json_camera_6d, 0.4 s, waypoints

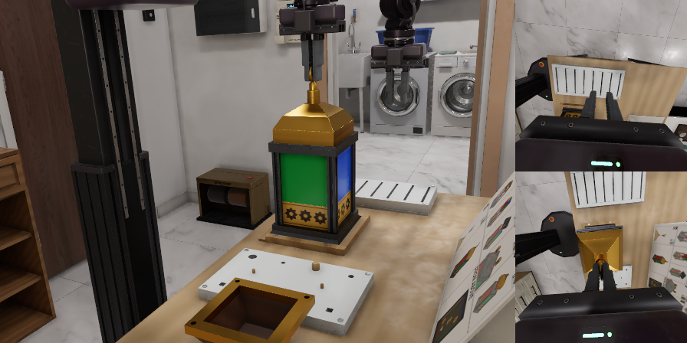R 104 -181 856, 6 95 29, 88 9 -47, 6. L 319 -167 1052, 6 95 30, 88 9 -47, 18. Base. Camera 376, -6 -95 -29
{"right": {"position": [0.104, -0.181, 0.856], "rotation": [0.477, -0.287, 0.831, 0.877, 0.091, -0.472], "gripper": 0.006}, "left": {"position": [0.319, -0.167, 1.052], "rotation": [0.472, -0.290, 0.833, 0.879, 0.089, -0.468], "gripper": 0.018}, "base": [0.000, 0.000, 0.000]}

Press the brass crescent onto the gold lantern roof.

{"right": {"position": [0.104, -0.178, 0.858], "rotation": [0.469, -0.287, 0.835, 0.881, 0.090, -0.464], "gripper": 0.026}, "left": {"position": [0.319, -0.166, 1.052], "rotation": [0.472, -0.289, 0.833, 0.879, 0.090, -0.468], "gripper": 0.018}, "base": [0.000, 0.000, 0.000]}
